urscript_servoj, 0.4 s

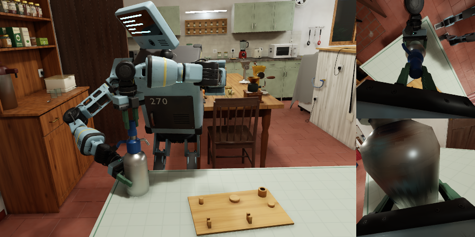R joints 68 46 -79 100 131 -11 101, 502 -61 64, 37 88 -31, 92 -39 0, 96. L joints 125 -1 -88 70 -79 96 -57, 499 -67 295, 0 0 -100, -78 63 0, 29. Torso joints 441. Base. Camera 1352 264 610, -94 -16 -31, -16 99 -4
servoj([1.1932, 0.7960, -1.3722, 1.7367, 2.2927, -0.2000, 1.7680]) # right
rq_move(33) # right
servoj([2.1752, -0.0242, -1.5349, 1.2182, -1.3818, 1.6739, -0.9906]) # left
rq_move(188) # left
set_torso([0.441])
set_base([0.000, 0.000, 0.0000])

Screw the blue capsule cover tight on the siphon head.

servoj([1.1899, 0.7954, -1.3680, 1.7355, 2.2944, -0.2037, 1.7657]) # right
rq_move(70) # right
servoj([2.1409, -0.0222, -1.4848, 1.2213, -1.4242, 1.7012, -1.8894]) # left
rq_move(219) # left
